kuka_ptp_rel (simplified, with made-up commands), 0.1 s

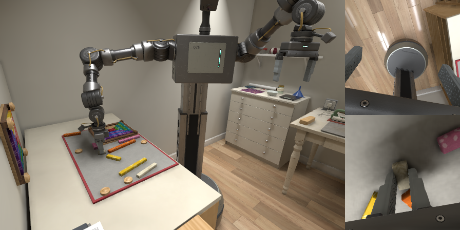R joints 57 80 -103 95 -44 -9 -2, 303 -590 33, 0 0 -100, -97 -23 0, 19. L joints 129 12 -127 79 -72 43 151, 589 183 469, 0 0 -100, 0 -100 0, 110. Torso joints 859. Base. Camera 1197 -325 562, -93 12 -35, 12 99 3

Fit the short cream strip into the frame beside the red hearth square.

R: PTP_REL {A1 1.50, A2 2.11, A3 1.20, A4 2.58, A5 -2.74, A6 -0.27, A7 0.42}
R: GRIP(0.3)
L: PTP_REL {A1 0.07, A2 0.13, A3 0.08, A4 0.22, A5 0.00, A6 -0.09, A7 0.10}
